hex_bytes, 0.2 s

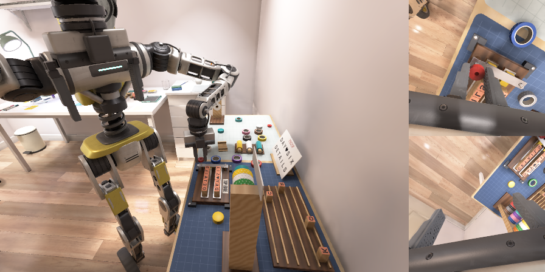R -185 116 336, 0 100 0, 70 0 71, 110. L -39 451 593, 0 100 0, 99 0 14, 23. Base. Camera 526, -3 51 86, 100 5 0

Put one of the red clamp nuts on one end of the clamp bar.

8008008008008008000007FB7FA835800800800FFE800800800
